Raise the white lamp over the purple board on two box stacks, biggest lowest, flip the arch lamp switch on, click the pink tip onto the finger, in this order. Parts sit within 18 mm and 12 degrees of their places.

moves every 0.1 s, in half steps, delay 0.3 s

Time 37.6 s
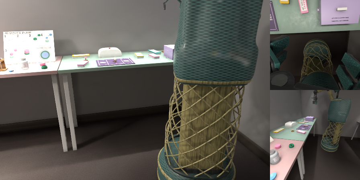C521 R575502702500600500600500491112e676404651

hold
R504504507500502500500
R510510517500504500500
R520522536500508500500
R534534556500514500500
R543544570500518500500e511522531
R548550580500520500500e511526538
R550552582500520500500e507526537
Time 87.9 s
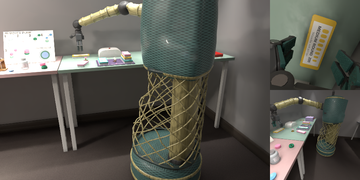C521 R363589760500600499474501597092e477498737

hold
R500512500
R501530502500502502500
R501554504
R501566506
R500558502502500500500
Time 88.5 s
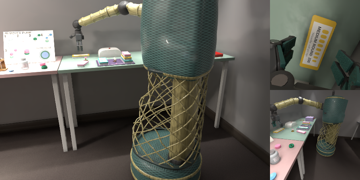C521 R363590760500600500474500596092e476499737

R500536500
R502516499
hold
hold
R498498500500500500470
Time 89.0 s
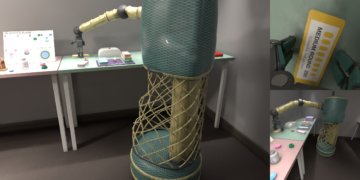C521 R363603761500600500474500597092e474507736

hold
hold
hold
hold
R500490500
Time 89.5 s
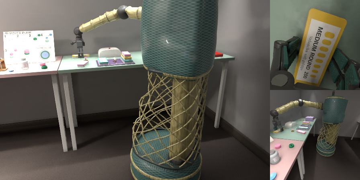C521 R363604761499600500475499597079e474507736

R500476500
R500456500e512480509
R502446499e510472509
R502456500
R499470498
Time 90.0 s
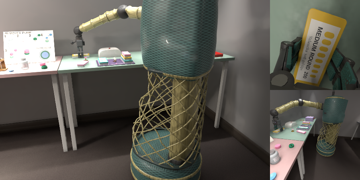C521 R363603761499600500474499597065e475505736

R499488498
hold
hold
hold
R508494492500496500500
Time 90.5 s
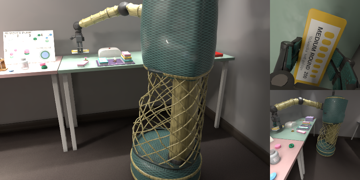C521 R363593761499600500474499597065e476500737

R516488483500490500500
R529480472500480500500
R541476460498470500500
R547472452498466500500e546450532
R552472449498464500500e548450530
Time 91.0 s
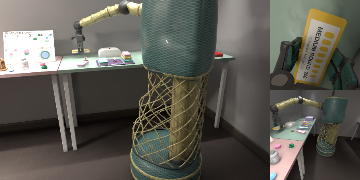C521 R365592759499600501471499596065e478497739

R554474447499462498500e547456528
R553476445499462498500e543464525
R553482443498462500500
R555486443498462500500
R555488443499462498500
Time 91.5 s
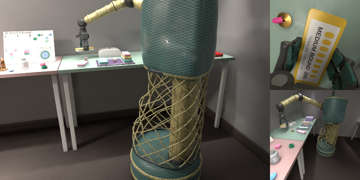C521 R379584745499600500439499579065e490483747

R555492443500462498500e535478517
R555496443498462500500
R555500443498462500500
R555502443499462498500
R555506443500462498500e524492512
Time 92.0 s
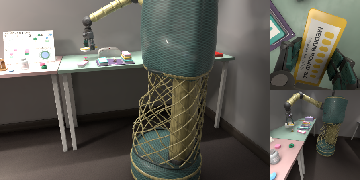C521 R395581730499600500415499553065e501474752

R555510445500462500500e523498514
R555514445498462500500e520498511
R555518445499464498500e513500507
R552522447499464498500e510506509
R552524447498462500500e507504506
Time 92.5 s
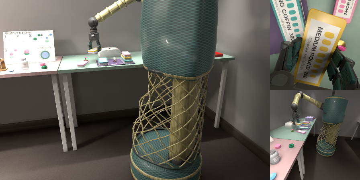C521 R410583715499600500402499518065e509471756

R550526448500464500500e503506505
R542534455500470500500
R533540467500478500500
R516538483499488498500
R505530495
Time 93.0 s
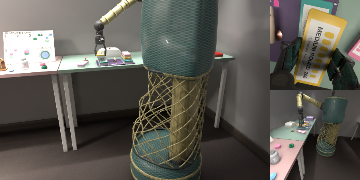C521 R424590701499600500401499484065e511471757

R500516498500500500500
hold
hold
hold
R500504500500500500522
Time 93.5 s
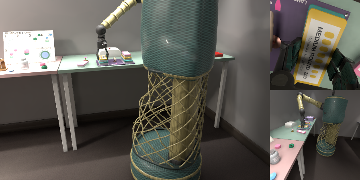C521 R427597697500600499403500476065e509474757

hold
hold
hold
hold
R500500500
hold
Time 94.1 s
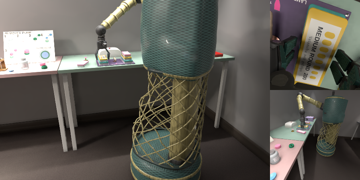C521 R427598697500600499403500476087e508474757

hold
hold
R500484500
R496468499e510488500
R480450491500506500500e500482492
R459442482500510500500e484476480
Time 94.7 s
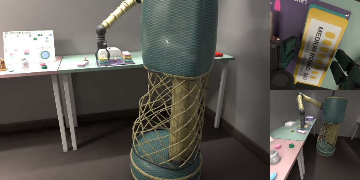C521 R428598697500600499403500476087e509474757

R431450469502516500500e459480465
R411468460502522500500e435494453
R402488455500524500500e423506446
R401504457500522500496e419516443
R407516459500522500500e423524444
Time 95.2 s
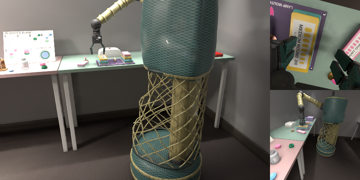C521 R416585692500600500401500486087e506469753

R419522462500520502500e432528448
R441520473501514502500e452522461
R465516485501510502500
R485508494
hold
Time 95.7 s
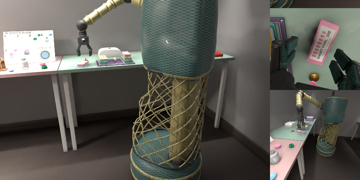C521 R392587681501600499400501506083e485474738

R500500500
hold
R500502500
R500512502
R500528502
R500552502
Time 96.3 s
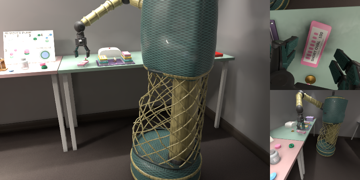C521 R388589680500600500400500509083e481476734

R499566504e485540501
R499556504
R501538502
R502516499
hold
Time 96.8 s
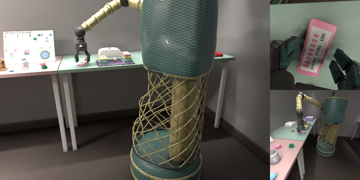C521 R388601681500600500400500509083e478482734

hold
R500500500500500500470
hold
hold
hold
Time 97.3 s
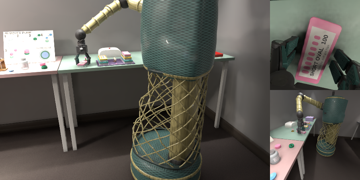C521 R388604681500600500400500509083e477484734

R500498500
R500488500
R500476500
R500460500
R500448500e513476505
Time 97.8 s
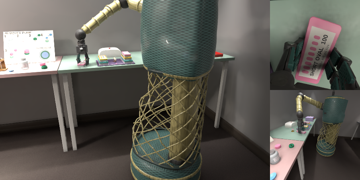C521 R388604681500600500400500509057e477484734

R498454500
R500470500
R500486500
hold
hold
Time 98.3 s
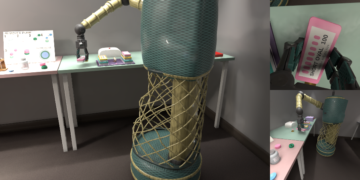C521 R388593681499600500400499509057e480479734

R510492502500498500500
R524486510500494500500
R549476520500486500500
R571472530500482500500e560474548
R588474536500480500500e573476557
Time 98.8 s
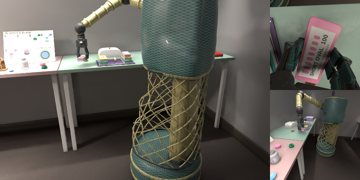C521 R390591681499600500400499508057e481477735

R595482540499478498500e577480556
R597490540499476498500e581482555
R595500540500476498500e578490550
R580512534500482498500e562500540
R560524523500486498500e540508528
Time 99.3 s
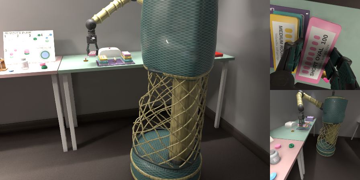C521 R411585691499600500401499489057e497470747

R532530512
R510528502500498498500
R500516500
R500506500
hold
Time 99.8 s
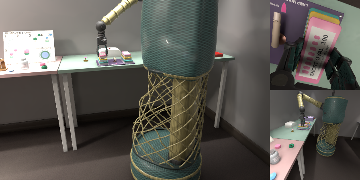C521 R427590698499600500403499476057e512470757

hold
R500506500500500500522
hold
hold
hold
hold
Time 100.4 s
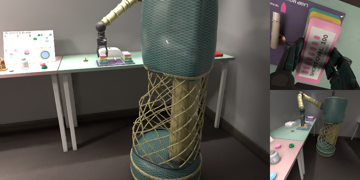C521 R428591697500600500403500476057e511471757

hold
hold
R500488500
R500472502
R496456509500506500500e518484502
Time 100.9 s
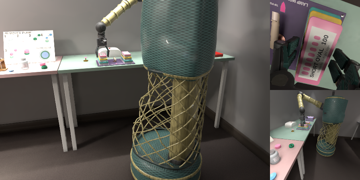C521 R428592698500600500403500476079e511471757

R489450520500514500500e523482506
R481462535500524500500e517486504
R479478544500532500500
R478488548500534500500
R477488550500534500500
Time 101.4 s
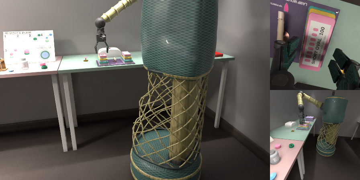C521 R426582701499600500401499483079e515467758

R477490550500536500500
R478492548500536500500e503502503
R476492550502534500500e501504502
R476494550502534500500e498502500
R477496550500536500500e496502499
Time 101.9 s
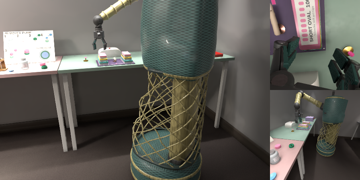C521 R420579714500600499401500517079e517466758

R478498548500536500500e496502499
R477500550502536500500e494504499
R477502550502534500500
R476502550500534500500
R476502548500536500500
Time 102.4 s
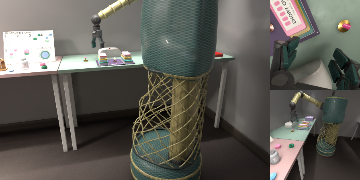C521 R414578727500600499411500546079e517467758

R478504548502536500500
R477506550502534500500e488512499
R477508550502534500500e488516499
R477510550502536500500
R478510548500536500500
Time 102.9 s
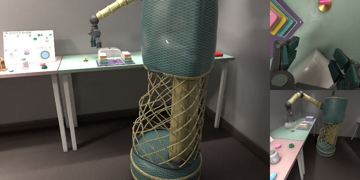C521 R407579742500600500434500575079e514468757

R476512546500534500500
R479514544502532500500
R482510541501530502500
R487506528501522502500
R492504517502512500500e494510501
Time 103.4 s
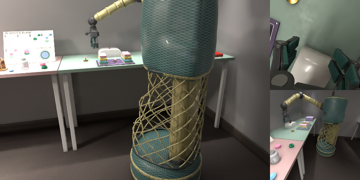C521 R400582756501600500463500593079e509473756

R496502507
R500502502500502500500
hold
hold
R498510500502498500500
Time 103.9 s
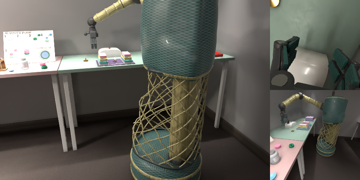C521 R397583761500600500476500597079e506475756

R498528500502496500500
R499552498500496500500
R500570500e485540504
R504574501e490544508
R508560502
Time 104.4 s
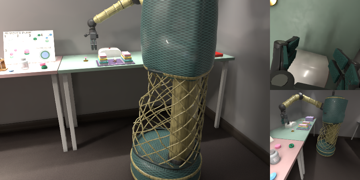C521 R397588761500600501475499597079e505477756

R521534505500502500500
R533510510500506500500
R546498522500512502500
R558498533500518500500
R565500537500522500500e552484525
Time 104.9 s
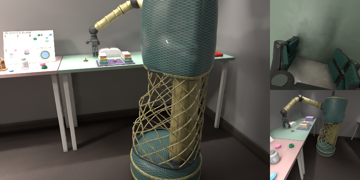C521 R400603762500600500476500597079e503485757

R564498532500522500500e554488525
R569500529500522498500
R570500527500522498500
R568500525499522498500
R569498521499522498500
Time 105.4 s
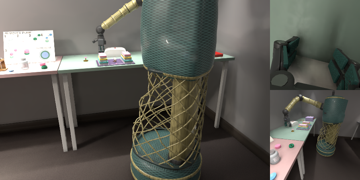C521 R415602771499600501493499600079e516481763

R572498518500522498500e556482516
R570498515500522500500
R571500511498522500500
R572500509499522498500
R570498507500522498500
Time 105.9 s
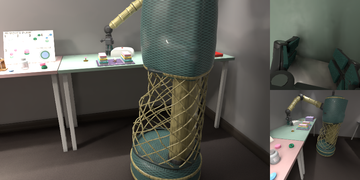C521 R434602777499600501514499599079e530475768

R569496503500522498500e554482507
R570496499500522498500e556482506
R571498497500522498500e555482503
R571500495499522498500
R570498490498522500500
